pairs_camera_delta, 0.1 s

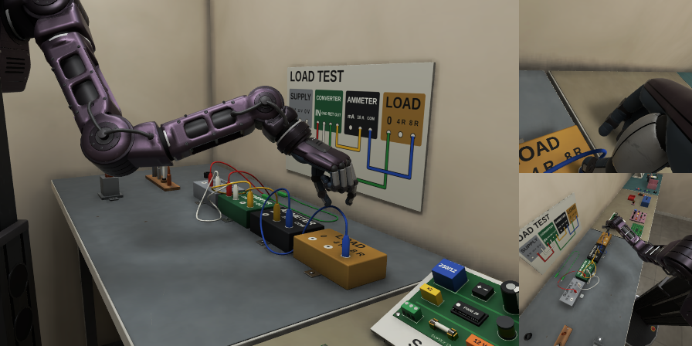R 135 46 743, 21 95 23, 87 -7 -48, 14, tips 13 21 104, 13 58 105, 5 37 62, -8 34 55, -18 33 50. Base. Camera 337, 0 -98 -21

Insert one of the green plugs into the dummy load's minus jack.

position x=-10 y=-25 z=+48 rotation rx=+1.2 ry=-6.0 rz=-3.6 grip=-1 thumb thumb_x=+0 thumb_y=+0 thumb_z=+0 index index_x=+0 index_y=+1 index_z=+0 middle middle_x=+0 middle_y=+0 middle_z=-1 little little_x=+0 little_y=+0 little_z=+0
